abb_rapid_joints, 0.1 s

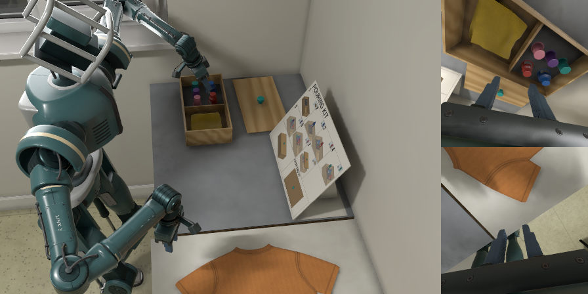R joints 58 62 -65 125 -104 94 66, 362 -247 168, 0 1 -100, -13 -99 -1, 30. L joints 62 105 -82 126 64 -60 64, 331 485 169, 30 19 -93, -54 84 0, 52. Torso joints 460. Base. Camera 616 -1038 1421, -10 69 -72, 99 16 1
T_ROB_R: MoveAbsJ [57.6,62.2,-65.0,124.7,-104.0,94.4,66.0], vmax, fine, tool0;
T_ROB_R: g_MoveTo 29.7;
T_ROB_L: MoveAbsJ [61.8,104.6,-81.8,125.5,64.3,-59.5,64.0], vmax, fine, tool0;
T_ROB_L: g_MoveTo 51.8;
Set_torso [460.4];
Set_base [0.0,0.0,0.0];

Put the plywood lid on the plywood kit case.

T_ROB_R: MoveAbsJ [57.6,62.0,-65.0,124.6,-104.0,94.5,66.0], vmax, fine, tool0;
T_ROB_L: MoveAbsJ [61.6,105.3,-82.0,125.6,64.3,-59.1,64.3], vmax, fine, tool0;
Set_base [0.2,-0.2,-0.5];
